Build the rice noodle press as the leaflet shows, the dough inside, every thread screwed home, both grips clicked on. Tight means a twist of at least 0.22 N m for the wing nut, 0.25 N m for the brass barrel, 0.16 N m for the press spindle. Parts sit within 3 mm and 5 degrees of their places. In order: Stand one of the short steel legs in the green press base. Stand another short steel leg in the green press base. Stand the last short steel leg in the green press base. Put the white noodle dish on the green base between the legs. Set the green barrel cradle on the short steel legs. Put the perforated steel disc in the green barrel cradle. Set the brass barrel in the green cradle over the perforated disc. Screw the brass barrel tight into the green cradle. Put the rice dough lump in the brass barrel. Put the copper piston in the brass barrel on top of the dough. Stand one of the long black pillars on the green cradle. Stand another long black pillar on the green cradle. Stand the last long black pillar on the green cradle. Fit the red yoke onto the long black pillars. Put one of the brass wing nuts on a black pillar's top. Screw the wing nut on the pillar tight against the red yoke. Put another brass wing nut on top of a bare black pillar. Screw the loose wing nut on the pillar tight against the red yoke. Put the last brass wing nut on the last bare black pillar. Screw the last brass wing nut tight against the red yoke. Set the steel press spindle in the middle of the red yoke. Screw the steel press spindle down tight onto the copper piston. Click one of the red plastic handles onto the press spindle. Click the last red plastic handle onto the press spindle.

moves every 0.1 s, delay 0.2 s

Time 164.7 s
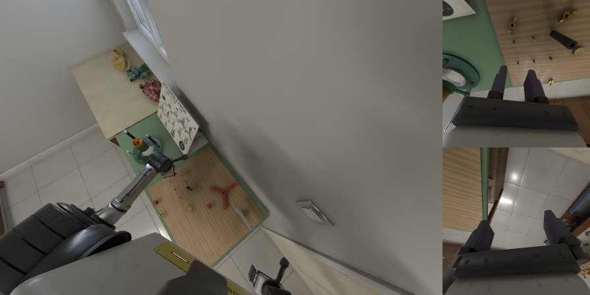C568 R547692184500600500589500455094e531621107 L438701294500600500530500404034e393648227 E527568

L523511472500500500500e515503479
L518508478
L512506485
L507504491
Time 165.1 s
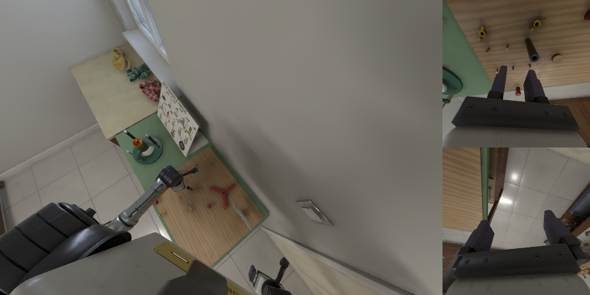C568 R547692184500600500589500455094e531621107 L450706280500600500530500404034e399650217 E527568

L503502495
L501500498
hold
hold
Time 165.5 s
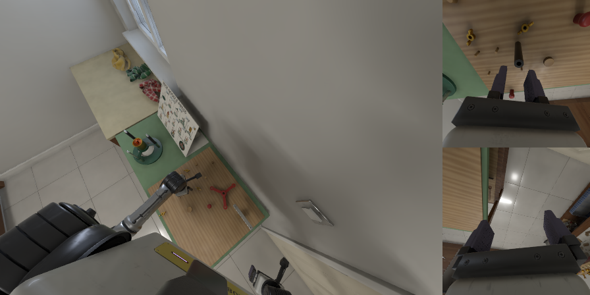C568 R547692184500600500589500455094e531621107 L453708275500600500530500404034e401650214 E527568

hold
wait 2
L506504502
L511510503
L511515502
